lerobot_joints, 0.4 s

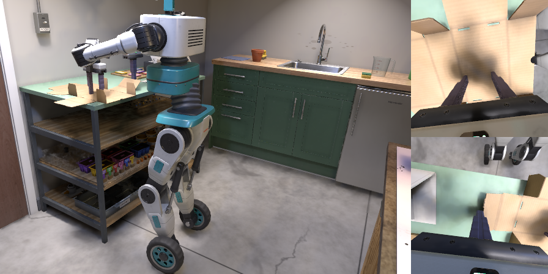R joints 109 51 -120 104 -82 74 -124, 453 -271 914, 0 -1 -100, 13 99 -1, 0. L joints 71 7 -76 70 -112 95 -38, 510 7 865, 0 0 -100, -99 14 0, 70. Torso joints 376. Base. Camera -658 1364 1307, 33 -87 -37, -93 -37 5
{"right_j1.pos": 108.6, "right_j2.pos": 51.1, "right_j3.pos": -119.5, "right_j4.pos": 104.0, "right_j5.pos": -82.2, "right_j6.pos": 73.6, "right_j7.pos": -123.6, "right_grip.pos": 0, "left_j1.pos": 71.4, "left_j2.pos": 6.6, "left_j3.pos": -75.6, "left_j4.pos": 70.0, "left_j5.pos": -111.6, "left_j6.pos": 94.7, "left_j7.pos": -37.8, "left_grip.pos": 55, "t1.pos": 375.7, "forward.pos": 0.0, "left.pos": 0.0, "turn_left.pos": 0.0}

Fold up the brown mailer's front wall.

{"right_j1.pos": 108.6, "right_j2.pos": 50.5, "right_j3.pos": -119.0, "right_j4.pos": 103.7, "right_j5.pos": -81.5, "right_j6.pos": 73.6, "right_j7.pos": -123.4, "right_grip.pos": 0, "left_j1.pos": 70.7, "left_j2.pos": 6.7, "left_j3.pos": -76.0, "left_j4.pos": 69.9, "left_j5.pos": -112.1, "left_j6.pos": 93.8, "left_j7.pos": -37.8, "left_grip.pos": 55, "t1.pos": 375.0, "forward.pos": -0.1, "left.pos": -0.1, "turn_left.pos": 0.0}
